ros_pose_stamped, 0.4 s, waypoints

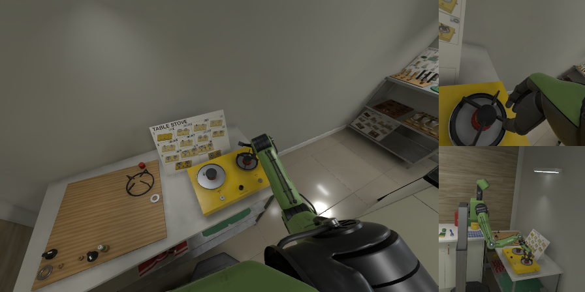R 536 -362 995, 0 0 -100, 75 -66 0, 20, tips 15 29 125, 24 64 126, 6 64 125, -10 40 66. Base. Head -18 48. Camera 124 -25 1614, 64 -21 -74, -31 -95 0
pose: {position: {x: 0.5360, y: -0.3622, z: 0.9951}, orientation: {x: 0.910, y: 0.414, z: 0.001, w: 0.002}}
gripper: {position: 0.0198}
thumb: {thumb_x: 0.0151, thumb_y: 0.0294, thumb_z: 0.1246}
index: {index_x: 0.0241, index_y: 0.0644, index_z: 0.1257}
middle: {middle_x: 0.0064, middle_y: 0.0641, middle_z: 0.1251}
ring: {ring_x: -0.0099, ring_y: 0.0403, ring_z: 0.0658}
base: {forward: 0.0000, left: 0.0000, turn_left: 0.000}
head: {pan: -0.315, tilt: 0.838}

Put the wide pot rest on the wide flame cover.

pose: {position: {x: 0.5372, y: -0.3611, z: 0.9949}, orientation: {x: 0.910, y: 0.414, z: 0.002, w: 0.001}}
gripper: {position: 0.0197}
thumb: {thumb_x: 0.0152, thumb_y: 0.0294, thumb_z: 0.1245}
index: {index_x: 0.0241, index_y: 0.0640, index_z: 0.1257}
middle: {middle_x: 0.0059, middle_y: 0.0635, middle_z: 0.1251}
ring: {ring_x: -0.0099, ring_y: 0.0401, ring_z: 0.0656}
base: {forward: 0.0000, left: 0.0000, turn_left: 0.138}
